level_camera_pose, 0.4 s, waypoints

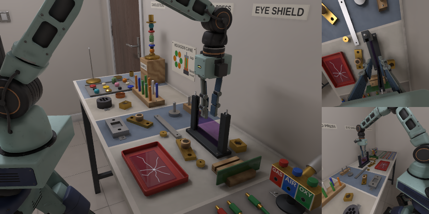R 153 340 717, 0 100 0, 90 0 43, 24. Base. Camera 461, -1 41 91, 100 1 0
R538585429500600500590500543024 B500500500

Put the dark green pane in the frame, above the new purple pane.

R541563422500600499576501565020
